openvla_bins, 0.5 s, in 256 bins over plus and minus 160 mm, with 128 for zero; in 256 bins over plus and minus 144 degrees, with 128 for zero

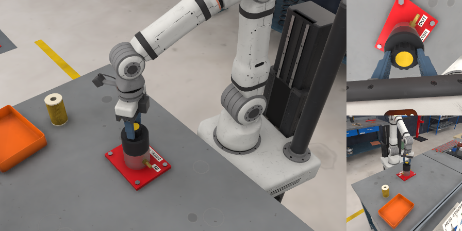R -109 34 976, 0 73 69, 24 -67 70, 45. Base. Camera 846, 0 -73 -69

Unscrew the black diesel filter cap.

128 128 128 128 115 116 81 128 128 128
